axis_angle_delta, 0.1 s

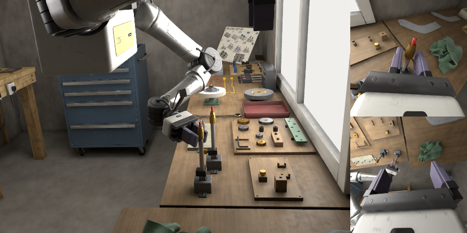R 424 -146 488, 0 0 -100, 0 -100 0, 94. L 273 -9 166, 74 -62 -27, -64 -77 0, 29. Camera 327 -931 555, -12 94 -33, 99 10 -7

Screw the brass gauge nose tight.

right position: 0.0 0.0 0.0
left position: 0.1 0.1 0.3; rotation: 0.65 0.76 0.00 9.2
